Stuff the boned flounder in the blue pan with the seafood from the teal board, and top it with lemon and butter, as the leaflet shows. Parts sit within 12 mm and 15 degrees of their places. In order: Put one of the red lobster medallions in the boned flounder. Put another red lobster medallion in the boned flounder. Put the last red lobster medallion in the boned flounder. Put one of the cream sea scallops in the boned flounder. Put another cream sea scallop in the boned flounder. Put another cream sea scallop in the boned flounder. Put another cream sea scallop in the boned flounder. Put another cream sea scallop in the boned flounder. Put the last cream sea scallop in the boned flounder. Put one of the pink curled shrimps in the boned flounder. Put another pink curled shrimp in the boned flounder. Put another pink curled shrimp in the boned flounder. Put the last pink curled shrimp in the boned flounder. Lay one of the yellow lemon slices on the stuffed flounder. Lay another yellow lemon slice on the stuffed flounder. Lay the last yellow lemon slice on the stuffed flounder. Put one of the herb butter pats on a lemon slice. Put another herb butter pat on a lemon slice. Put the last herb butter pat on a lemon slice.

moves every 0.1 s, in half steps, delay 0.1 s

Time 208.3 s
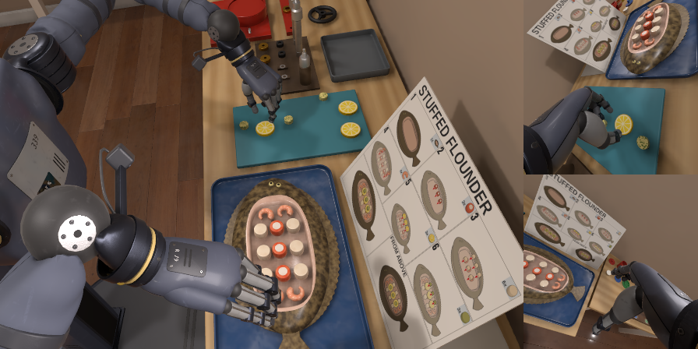C551 R473629306500600500600500501096t515488623i521606624m504606625r487607622l472604602e413614241 L478689447500600499425500566023t515479624i515427626m506457574r490460566l479461559e396625507

L501540498t501510500i500490500
L501546498502500499500t500508500
L501540498
L500528500500500500500
L499518502
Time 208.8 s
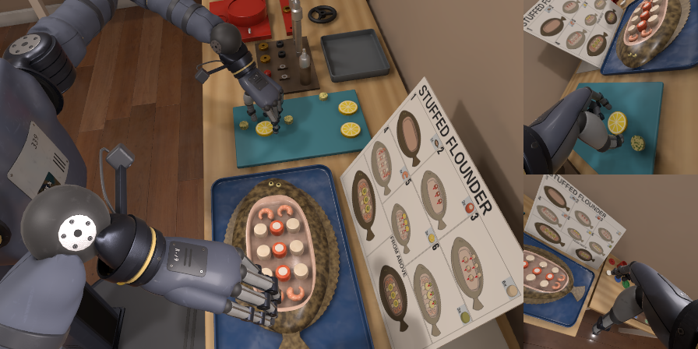C551 R473629306500600500600500501096t515488623i521606624m504606625r487607622l472604602e413614241 L478697447500600501425500566037t515489624i515418626m506457574r490460566l479461559e398626506

hold
hold
hold
Lt500495500i500504500
Lt500494500i500505500
hold
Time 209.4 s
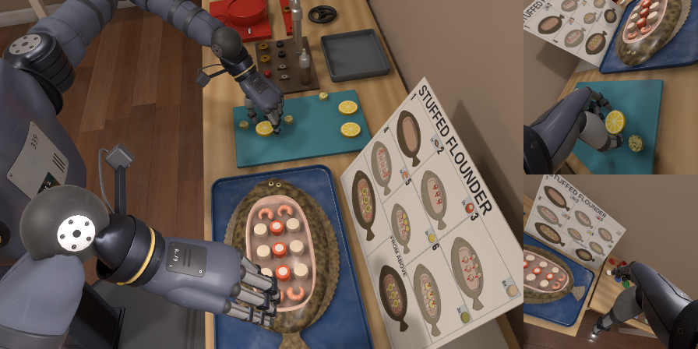C551 R473628306500600500600500501096t515488623i521606624m504606625r487607622l472604602e413614241 L478699447501600500425500566035t515487624i515418626m506457574r490460566l479461559e399627506

Lt500496500i500505500
Lt500496500i500505500
Li500505500
Lt500496500i500505500
L498506501t500496500i500506500
Lt500501500i500503500
Lt500497499i501505499m500500499
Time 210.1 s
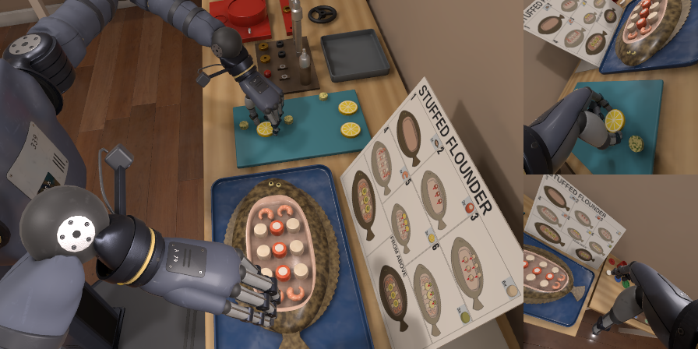C551 R473628306500600500600500501096t515488623i521606624m504606625r487607622l472604602e413614241 L478699447501600500425500566028t515482624i514422626m506457574r490460566l479461559e399627506

Lt501492499i502509499m500500497r500500498l500500498
Lt501488498i502513498r500500497
L498504501m500500497l501500497
L498494501m500500497r500500497
L498482499i501512498m500500497r500500497l501500498
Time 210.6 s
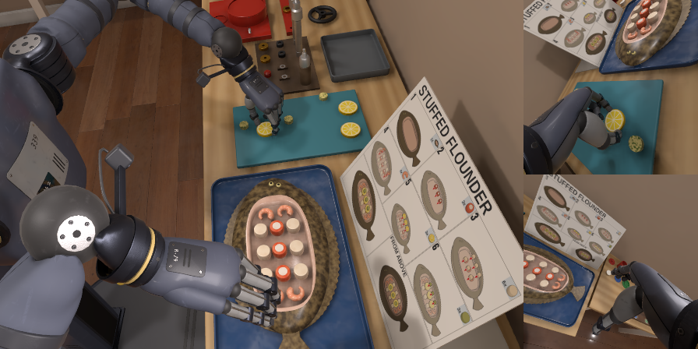C551 R473629306500600500600500501096t515488623i521606624m504606625r487607622l472604602e413614241 L478699447500600500425500566025t515480624i515424625m506457571r490460563l479461556e399627506

L502464488t501489498m500500497l500500498
L502454471m500500497r500500497l500500498
L504454445e528482490
L507462423m500500497r499499497l500499498e549478481
L509470409e564480473
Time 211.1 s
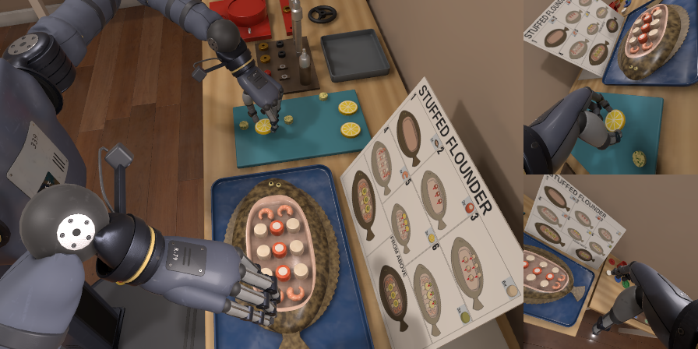C551 R473628306500600500600500501096t515488623i521606624m504606625r487607622l472604602e413614241 L479689438500600500425500566024t515480624i515425625m506456566r491460559l479461553e401624505

L509476402e571482467
L508480398m500499498r500499499l500499499e574482462
L507484400e577488452
L508486398e577484446
L508490398m500499500r500499499l500499499
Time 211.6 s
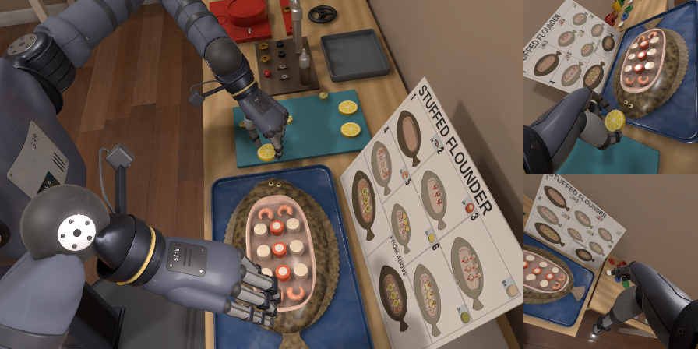C551 R473629306500600500600500501096t515488623i521606624m504606625r487607622l472604602e413614241 L481684411500600501425499566025t515480624i515425625m506456563r490458557l478459552e420619496

L510490398
L508494398
L507496400498502499500
L507496400e558492419
L508498398
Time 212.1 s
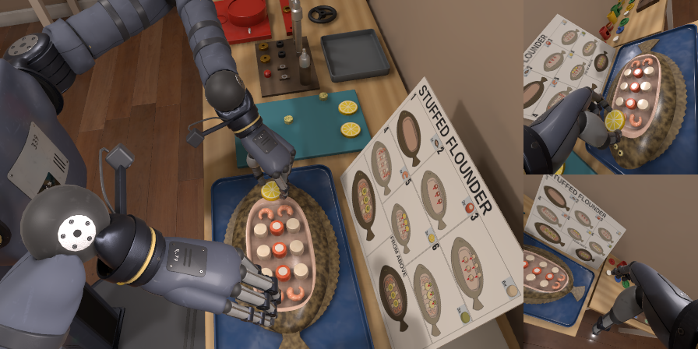C551 R473628306500600500600500501096t515488623i521606624m504606625r487607622l472604602e413614241 L484682383499600500426499567025t515480624i515425625m506455563r490458556l478458551e440618477

L508500398
L508502398
L509506400e537502405
L508510412e528504414
L505512426
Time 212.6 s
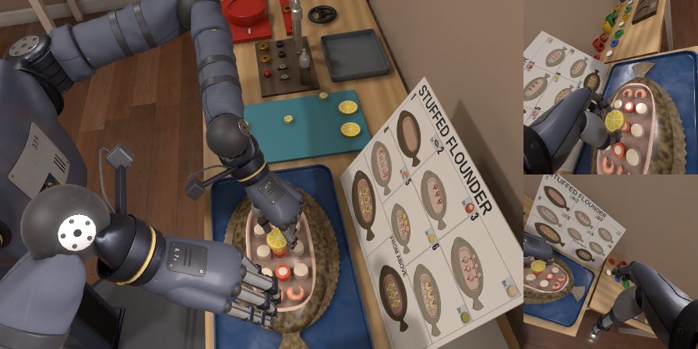C551 R473628306500600500600500501096t515488623i521606624m504606625r487607622l472604602e413614242 L487683355499600500426499567025t515480624i515425625m506455563r490458556l478458551e453617452

L503514449
L502514471
L502510488
hold
hold
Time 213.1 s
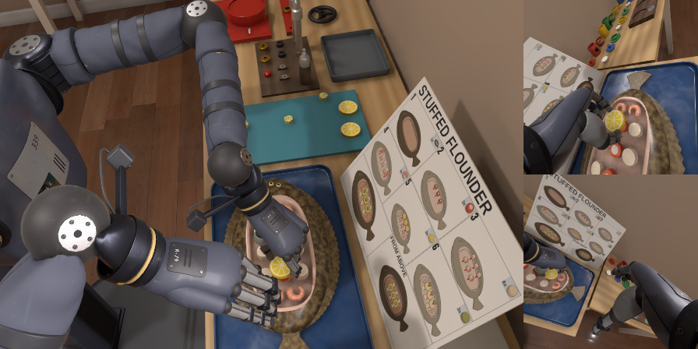C551 R473629306500600500600500501096t515488623i521606624m504606625r487607622l472604602e413614241 L487686345500600500426500567025t515480624i515425625m506455563r490458556l478458551e457620440

hold
L499510504
L497522503
L498524501
L500520500
L500516500
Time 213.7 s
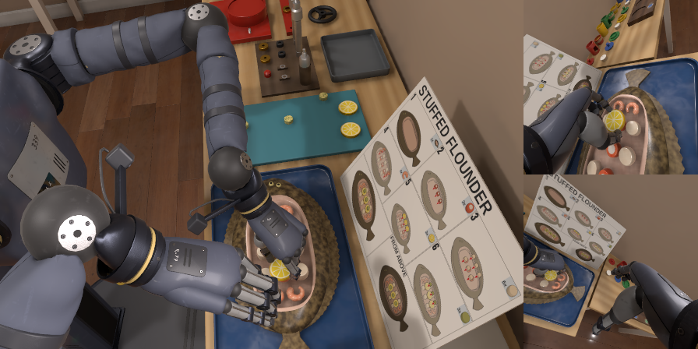C551 R473628306500600500600500501096t515488623i521606624m504606625r487607622l472604602e413614241 L487689345500600500426500567025t515480624i515425625m506455563r490458556l478458551e457623440

L500510500
hold
hold
hold
L499502502t500495499i501506499
Lt499500500i500501500
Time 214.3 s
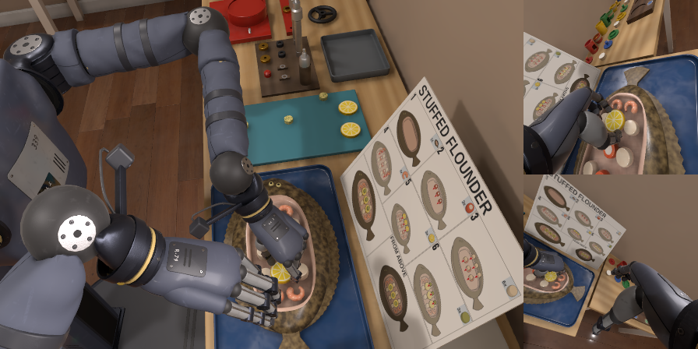C551 R473629306500600500600500501096t515488623i521606624m504606625r487607622l472604602e413614241 L487692345500600500426500567025t515480624i515425625m506455563r490458556l478458551e457624440

L500500500t500501500i500498500
L500494500t500502500i500497500
L501478504t500503500i500496500
L505464512t500507500i500494500m500501503r500501502l500501501
L517462534i500496500m500501506r500503503l501503503e493470531
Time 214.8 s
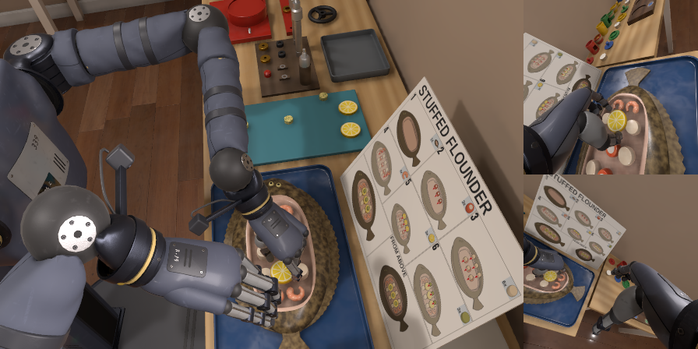C551 R473629306500600500600500501096t515488623i521606624m504606625r487607622l472604602e413614241 L487689346500600500426500567031t515484624i515421625m506455563r490458556l478458551e457623440

L528466561m500500506r500501506l500501503
L536472582m500500506r500501504l500500504
L541480594m500501505r500500503l501501505
L545488599m500501504r500500502l500500503e472490573
L546492597r500500502l500500502
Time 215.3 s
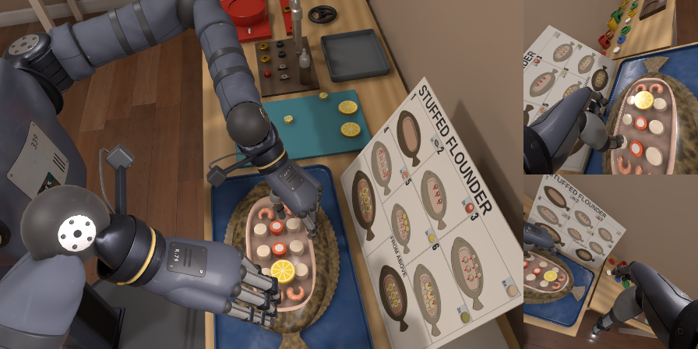C551 R473629306500600500600500501096t515488623i521606624m504606625r487607622l472604602e413614241 L496682366500600500426500567037t515489624i515418625m506456573r490460562l479460557e452618455

L546494597r500500502l500500502
L545498599r500500502l501501502
L545500599r500500502
L545502599e475510543
L546504597e477506535
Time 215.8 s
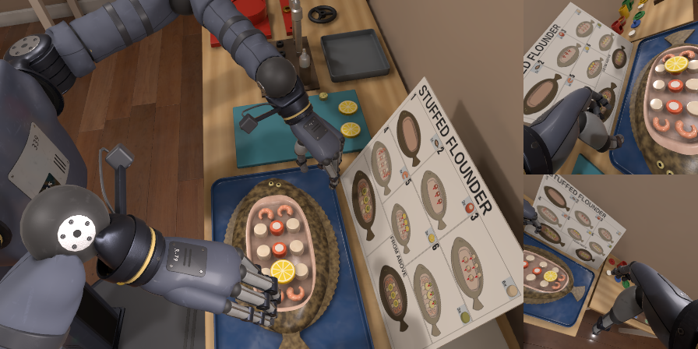C551 R473628306500600500600500501096t515488623i521606624m504606625r487607622l472604602e413615241 L509681393500600500426500567037t515489624i515418625m506457574r490460565l479461560e444620472

L546506597
L545508599
L545510599
L546512597
L545514595e496520505
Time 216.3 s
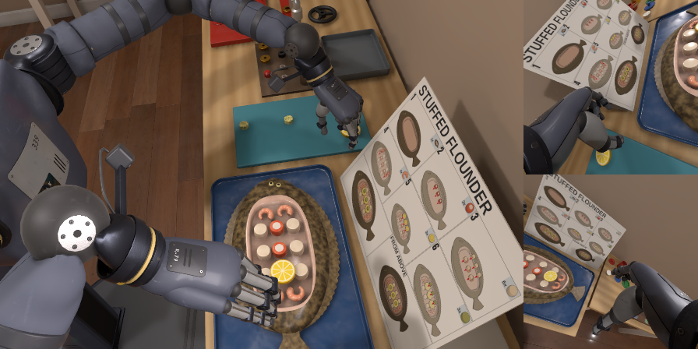C551 R473628306500600500600500501096t515488623i521606624m504606625r487607622l472604602e413614241 L521683420500600499426500567037t515489624i515418625m506457574r490460566l479461560e438625480

L539516585e500516500
L533518572e506516495
Re498498499 L523520549
L512518529
L507510512
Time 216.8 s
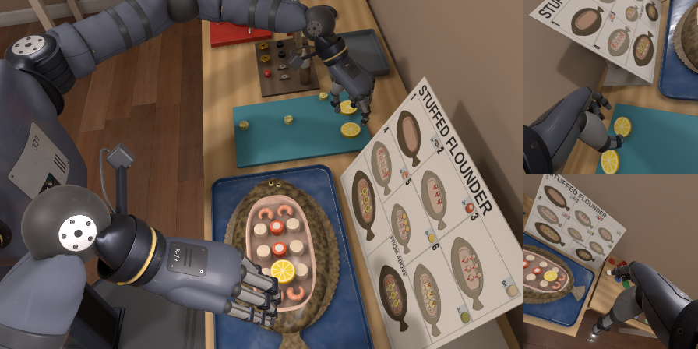C551 R473628306500600500600500501096t515488623i521606624m504606625r487607622l472604602e413614241 L530688439500600499426500567037t515489624i515418625m506457574r490460566l479461560e438629480

hold
hold
hold
L500520500
L501540498502500499500
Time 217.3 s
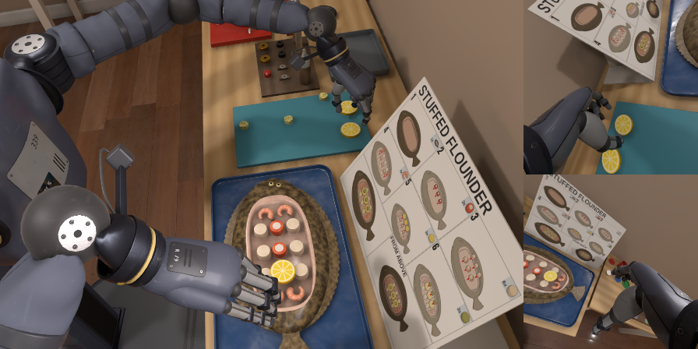C551 R473629306500600500600500501096t515488623i521606624m504606625r487607622l472604602e413614241 L531689440500600500426500567037t515489624i515418625m506457574r490460566l479461560e439630479

L501546498
L501540498
L500528500
L500518500
hold
